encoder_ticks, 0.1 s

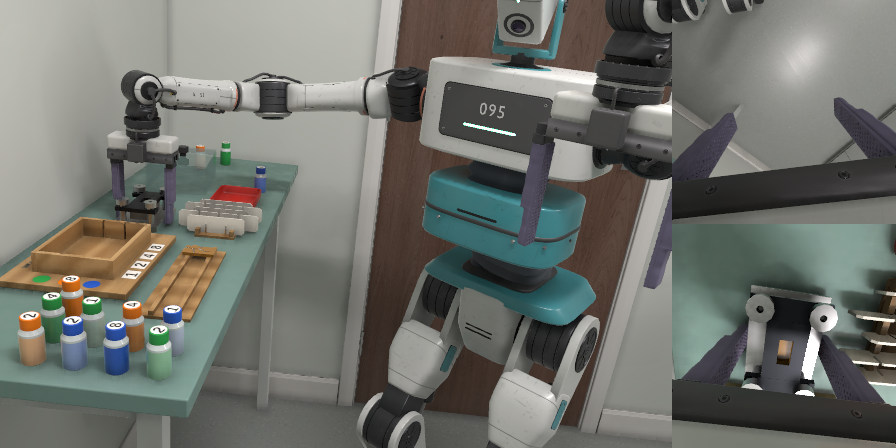R joints 64 67 -55 66 -104 96 136, 470 -569 19, -1 0 -100, -63 78 0, 90. L joints -36 134 49 95 124 -90 36, 446 293 230, 0 0 -100, 0 100 0, 128. Torso joints 326. Base. Camera 1091 481 457, -71 -61 -34, -67 74 9
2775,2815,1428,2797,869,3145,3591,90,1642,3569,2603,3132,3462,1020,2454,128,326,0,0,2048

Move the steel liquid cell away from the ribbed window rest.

2786,2817,1430,2794,866,3154,3585,80,1644,3564,2602,3135,3460,1021,2454,128,326,0,0,2048
